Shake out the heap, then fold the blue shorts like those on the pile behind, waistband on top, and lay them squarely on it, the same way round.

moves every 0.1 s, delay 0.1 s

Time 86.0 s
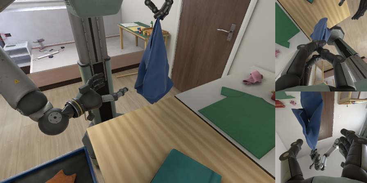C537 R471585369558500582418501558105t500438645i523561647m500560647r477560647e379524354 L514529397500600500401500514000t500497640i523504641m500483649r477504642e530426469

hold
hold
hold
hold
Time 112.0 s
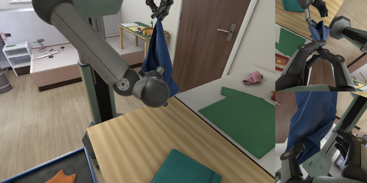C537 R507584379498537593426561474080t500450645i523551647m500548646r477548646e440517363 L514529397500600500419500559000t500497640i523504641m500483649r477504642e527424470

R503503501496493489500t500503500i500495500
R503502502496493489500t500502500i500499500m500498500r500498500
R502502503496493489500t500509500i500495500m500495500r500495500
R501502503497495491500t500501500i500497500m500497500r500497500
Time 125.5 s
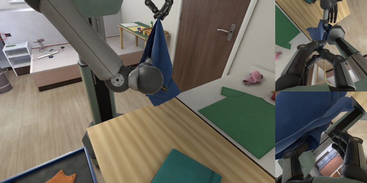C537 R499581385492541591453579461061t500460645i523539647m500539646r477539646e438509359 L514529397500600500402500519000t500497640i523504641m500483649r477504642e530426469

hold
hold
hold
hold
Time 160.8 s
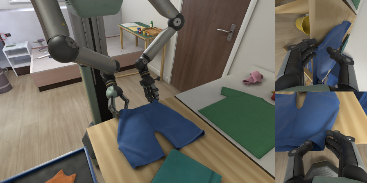C537 R474645395537564433412500452029t500476645i523522647m500522646r477522646e429554380 L522647424536564432531423444030t500525645i523479647m500477647r477480646e552552488

R499499501t500498500i500502500m500502501r500502500 L499500501t500501500i500498500m500499500r500495501
R497499504t500494500i500506500m500506501r500506500 L497500504t500505500i500494500m500496500r500492500
R495499508t500494500i500506500m500506500r500507500 L495499507t500506500i500493500m500494500r500490500e498505509
R492499513t500495500i500505500r500505500 L494498510r500491500e497507516
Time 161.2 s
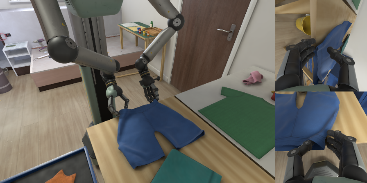C537 R473645396537564433412500452035t500473645i523526647m500526647r477526646e428554380 L521647425536564432531423443034t500527645i523475647m500475647r477473647e552552488

R491498515499500500500 L493498513r500498500e496508518
R491497514 L493497512r500502500e496507515
R492496513 L494496511r500503500e497505512
R494493511500500500500 L494493509e499503511
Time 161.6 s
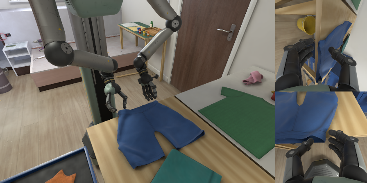C537 R470644402537564432412500452041t500470645i523529647m500529646r477529646e422559383 L519647430536564433531423443042t500530645i523471647m500471647r477469647e551555495

R495490509 L495490507e500502511
R495485507 L496484507e502500514
R495480506 L496480506e502499517
R496481505 L496481505e502499515
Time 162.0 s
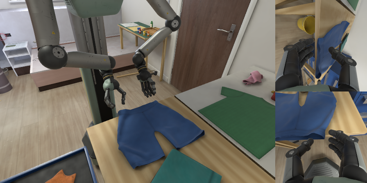C537 R468639405536564433412500452041t500469645i523529647m500529646r477529646e414562384 L517641433536564433531424443042t500531645i523471647m500471647r477470647e551556500

R498486503 L497485503e501499510
R499492501 L499492501e501500506
L500497500
hold
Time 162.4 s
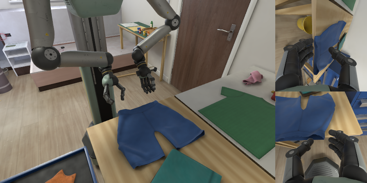C537 R468634406537564433412500452041t500469645i523529647m500529646r477529646e408564383 L517636434536564433531423443042t500531645i523471647m500471647r477470647e551556505

hold
R501495495501500500500 L500496497501499502500
R503490488503500499500t500499500i500501500m500501500r500501500 L501491494502499506500t500501500i500499500m500499500e512487506
R505486481505500498500 L503485490503499509500e519478514
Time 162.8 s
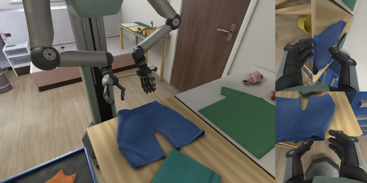C537 R468633405537565433412501452041t500469645i523529647m500529646r477529646e408563383 L517635433535566433533425443042t500531645i523471647m500471647r477470647e552555505

R507482475507500498500i500501500m500502500r500501500e500472470 L504481487504499512500i500499500r500499500e522472518
R508480473507500498500t500499500e500467466 L505479485504499513500t500501500
R508479472507499498500e502465468 L504478486505499514500e526461510
R508480473508499498500t500499500i500501500r500501500e509460470 L503478488505499514500t500501500i500499500m500499500r500499500e524460505
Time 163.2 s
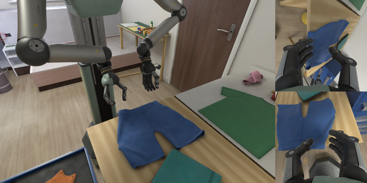C537 R472625394539570440412508453044t500469645i523530647m500530646r477530646e407553371 L519628427524575438547435440044t500531645i523470647m500470647r477470647e561544512

R508480474508500498500t500499500e520448469 L503479489504499514500t500501500e519464503
R507481476507500498500t500498500i500502500m500501500r500502500e527434469 L503482490505499514500t500502500i500498500m500498500r500499500
R506481476507500498500r500501500e523425472 L503483491506499515500r500499500
R505482475508500499500m500502500r500501500e511428477 L503483491506499516500r500498500
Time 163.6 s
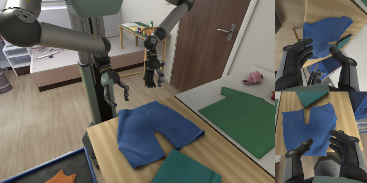C537 R475617383542575448413516453046t500467645i523531647m500531646r477531646e415531358 L520619422509582443560450438046t500533645i523469647m500469647r477469647e568530513

R504484479509500499500r500501500e495443484 L500485492506499516500r500499500
R503484482510499498500t500499500i500501500e478457488 L499487492507498516500t500501500i500499500m500499500r500499500
R501487486509499498500r500501500e472472489 L498490493507498516500r500499500
R500489489509500498500t500499500e474481494 L497493494506497515500t500501500
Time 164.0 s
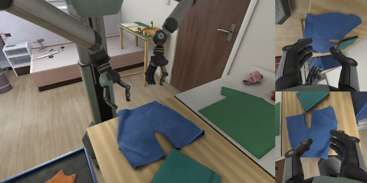C537 R478611374543580459414524456048t500466645i523532647m500532646r477532646e413506350 L521614418490586450571471436048t500534645i523468647m500468647r477468647e572523511

R499491493508501500500e480490498 L495495495506494509500
R499493496507502503500e487497498 L494497496507492505500
R498494497506503505500e493501498 L492498496507490502500
R497494496506503505500e496499500 L492498497507489500500
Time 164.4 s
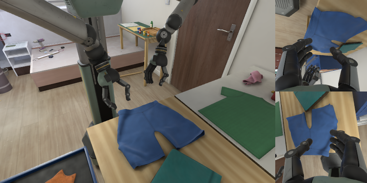C537 R478608372541585467412527460048t500466645i523532647m500532646r477532646e404501348 L519612416484589457580487442049t500534645i523468647m500468647r477467647e572521506

R497495496506503505500e498498500 L491498498507489500500
R497495497505503506500e502499500 L490498498507489500500
R498495498505504506500 L490498498507489500500
R498495498506504506500 L490498500507488500500
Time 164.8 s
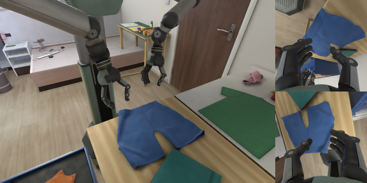C537 R476606370532591473408522467049t500466645i523532647m500532646r477532646e403500348 L515612415490593464589492455049t500534645i523468647m500468647r477467647e571523495

R499495498506503506500 L489498501507488500500
R498495498505503506500 L488499501507489500500
R499496498506504505500 L488499501508489500500
R499496498506504505500 L487499502508489500500
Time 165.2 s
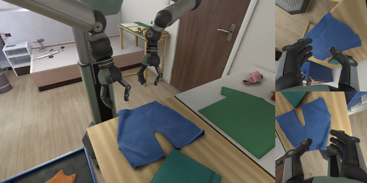C537 R476604369523595479405517473049t500466645i523532647m500532646r477532646e406498348 L511611415495596473595497470049t500534645i523468647m500468647r477467647e568524484

R498496498506503506500 L485499503507489500500e490495469
R499496499506503506500 L485499505507489500500e490489468
R499497499506503505500 L485498506507488500500e489485467
R499498499505503505500 L484499506507488500500e488487469
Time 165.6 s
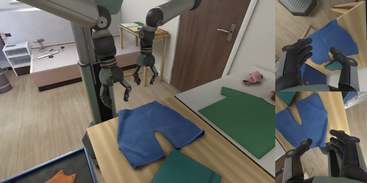C537 R475603368514598487403511480049t500466645i523532647m500532646r477532646e408496348 L505611416499599484599499486049t500534645i523468647m500468647r477467647e564522470

R499498499505503506500 L482499507507489500500e486488470
R499498500506503506500 L482499508507489501500e486489474
R500498500505503505500 L483499508507490501500e487487476
R500499501504503504500 L485499508506491500500e487487478
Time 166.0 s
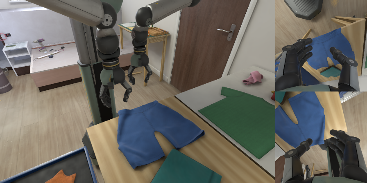C537 R475603367505600495401504485049t500466645i523532647m500532646r477532646e411495349 L497611419500600494600500504049t500534645i523468647m500468647r477467647e559516458

R500499501504502503500 L488499507504493500500e490490484
R500499501502501502500 L491500506503496500500e494494490
hold
R500499501500500501500
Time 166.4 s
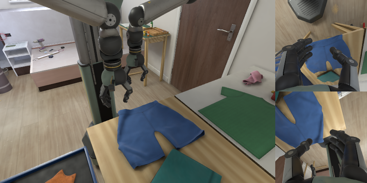C537 R475602367501600499401500487049t500466645i523532647m500532646r477532646e413495349 L493611422501600500599499512049t500534645i523468647m500468647r477467647e554512450

hold
hold
hold
hold
B503499506
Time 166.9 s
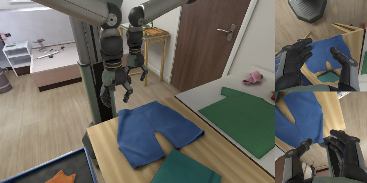C537 R475602367500600500401500487049t500466645i523532647m500532646r477532646e414495349 L493611422500600500599500512049t500534645i523468647m500468647r477467647e554512450

B511499520
B521498536
B530497550
B535497560
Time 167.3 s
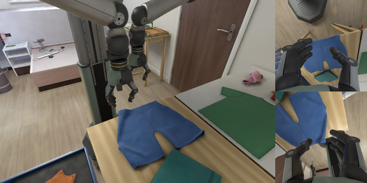C537 R483602366500600499402500482049t500466645i523532647m500532646r477532646e424495344 L498611422501600500598499518049t500534645i523468647m500468647r477467647e558512453

B538498566
B537498564
B533497558
R497497504 B526498546
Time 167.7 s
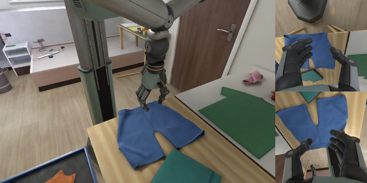C537 R515603364500600500407500463049t500466645i523532647m500532646r477532646e460495332 L519611421500600500593500536049t500534645i523468647m500468647r477467647e571512464

B517499532
B507499514
hold
hold
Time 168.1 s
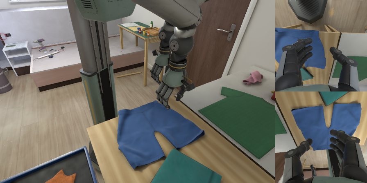C537 R531603367500600499411499454049t500466645i523532647m500532646r477532646e479495329 L529611424500600500589500545049t500534645i523468647m500468647r477467647e576512471

hold
hold
hold
hold
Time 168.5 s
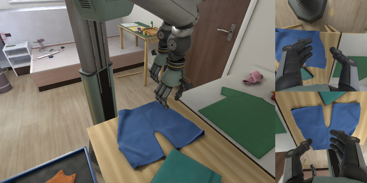C537 R530602367500600500411500454049t500466645i523532647m500532646r477532646e478495329 L528611424501600500589499545049t500534645i523468647m500468647r477467647e576512471

hold
hold
hold
R506503501 L499502500e500499499
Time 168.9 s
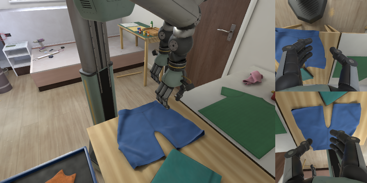C537 R530602367500600500411500454049t500466645i523532647m500532646r477532646e479495329 L529611424500600500589500545049t500534645i523468647m500468647r477467647e576512471

R515508501t500502500i500498500m500499500r500499500 L499505500t500499500m500501500e500497497
R523512501499500499500t500503500 L499509499500500501500i500501500r500501500e499501498
R529515501499500498500t500506499i500496499m500497500r500497500 L499511498t500498500i500502500m500502500r500502500
R532517502499500498500t500502500i500498500 L499513498499499501500t500497500
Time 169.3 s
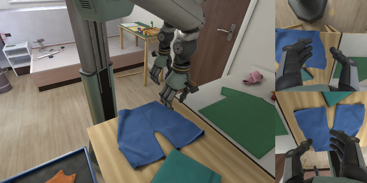C537 R536606367500600499411500454047t500467645i523531647m500532646r477532646e483497332 L528614424500600500589500545048t500534645i523468647m500468647r477467647e576512470

R532519502498499498500t500503500i500498500 L498514499t500494499i500503499m500504499r500503500
R531519502498499497500t500508498i500495499m500496499r500496499 L498514498499500501500t500499500i500501500m500501500r500501500
R529518502499500497500t500502500i500497500m500498500r500497500 L497515498t500497500i500502500m500503500r500502500
R526517502499500497500i500499500m500500501r500500501 L498515498499500501500t500500501i500501500m500501500
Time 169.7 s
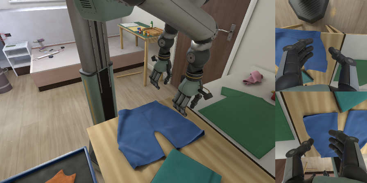C537 R550614367503600497411501454040t500472644i523528646m500529646r477529646e493503340 L528620423498600499589502545042t500530645i523470646m500471647r477470647e575516470

R523517502t500503500i500498500m500498500r500498500 L497515497t500498500
R518517503498500498500t500500501i500499500m500499500r500499500 L498515498499500501500t500494499i500503500m500503500r500503500
R515516503498500497500t500502501i500497500m500496500r500496500 L498515497t500498500m500502500
R513516503t500504500m500497500r500497500 L498515498499499501500t500497500i500501500r500501500
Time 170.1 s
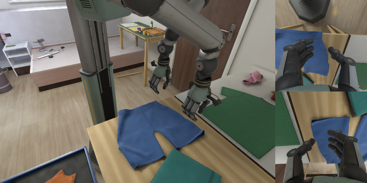C537 R561622368506600496412503454035t500474644i523526646m500527646r477527646e499509349 L527627421497600498589503545038t500528645i523471646m500472647r477471647e573521471

R512515503t500512497i500494499m500494499r500494499 L497515497499499501500t500495499i500503500m500503500r500503500
R510515504t500500501i500499500m500498500r500498500 L497515498t500500501i500500501m500501500r500500501
R509514503t500497500 L497515497499500501500t500497500i500502500m500502500r500502500
R506513502t500495501 L498513498t500501500i500502500r500502500e497506498
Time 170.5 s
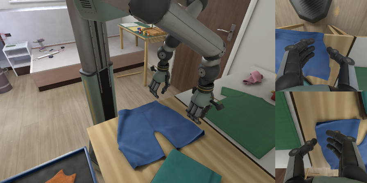C537 R567630369507600495412504453025t500480644i523522646m500523646r477522646e503515356 L526634420496600498589505546032t500525645i523474647m500475647r477474647e572526470

R504510502r500501500 L498511498e497504497
R501508502 L499509498499500501500i500502500m500501500r500502500
R500504501 L498506499
R499502501 L499503500
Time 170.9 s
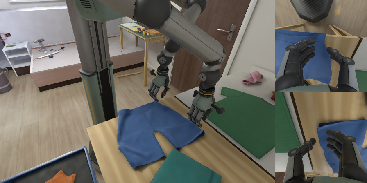C537 R569635370507600495412504453030t500476645i523523646m500523646r477523646e505519360 L526639419494600497588507546031t500525645i523476647m500476647r477476647e570528470

hold
hold
hold
hold
Re497512501
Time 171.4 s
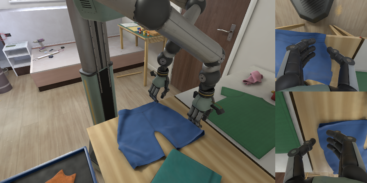C537 R570636370508600495412505453030t500475645i523523646m500523646r477524646e505519361 L526640418494600496588507546031t500525645i523476647m500476647r477476647e570529470

Re493520500
R497500500e493519501
Re494517502
R498500501e495517503
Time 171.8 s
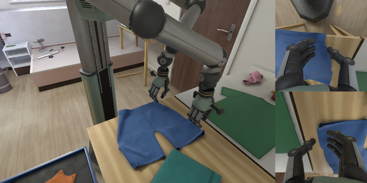C537 R570636370508600495412505453030t500475645i523523646m500523646r477524646e502525360 L526640418494600496588507546031t500525645i523476647m500476647r477476647e570529470

R498500500500500501500e493517505
R498499500e494517506 L499499501
R498500501e493517506
R498500501e494516506
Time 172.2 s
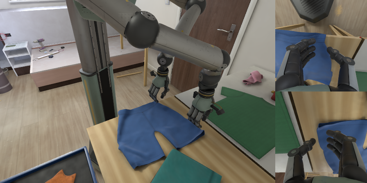C537 R570636370507600495412504453030t500475645i523523646m500523646r477524646e499532361 L526640419494600496588507546031t500525645i523476647m500476647r477476647e570529470

Re494515506
R498499501e494514506
Re494514507
R498499502e494514508
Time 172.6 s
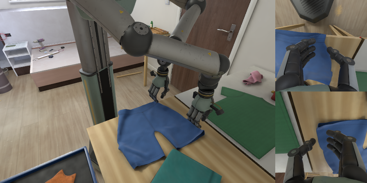C537 R570636370507600495412504453030t500475645i523523646m500523646r477524646e495539362 L526640419494600496588507546031t500525645i523476647m500476647r477476647e570529470

Re494514508
R499500502500500500500e494514510
Re494514510
Re494514510
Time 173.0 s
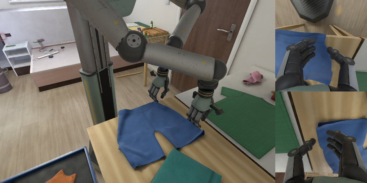C537 R570636370507600495412504453030t500475645i523523646m500523646r477524646e492546365 L526640419494600496588507546031t500525645i523476647m500476647r477476647e570529470

R499499501e493514511
R498500501500500500500e495511510 L499500500
R498503501500500501500 L499503500
R499507501 L499505501
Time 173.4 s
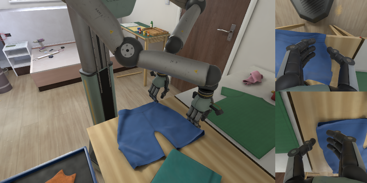C537 R569636370507600496412504454030t500475645i523523646m500523646r477524646e488552369 L525641418494600496588507546031t500525645i523476647m500476647r477476647e570529470

R501511501499500502500 L500508501
R501514501499500503500 L500510501
R501514502500500503500 L499510500
R500515502500500503500 L499510500
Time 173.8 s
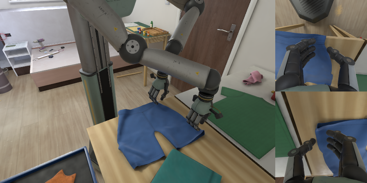C537 R570642370503600495412500453030t500475645i523523646m500523646r477524646e492550372 L526644419494600496588507546031t500525645i523476647m500476647r477476647e569531470

R500515501499500503500 L499511501
R500514501499500502500 L499510501
R500510502500500501500 L500508500
R498506502500500501500 L499505500
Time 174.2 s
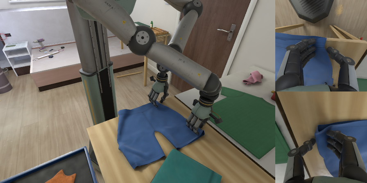C537 R571649371499600495412496453030t500476644i523523646m500523646r477524646e499545378 L526649418494600496588507546031t500525645i523476647m500476647r477476647e567534470

R497505501
Rt500498501
R496505501t500497501r500498500
Rr500498501 Lt500499501
Rt500500501i500499500m500498500 Li500503500m500502500r500503500
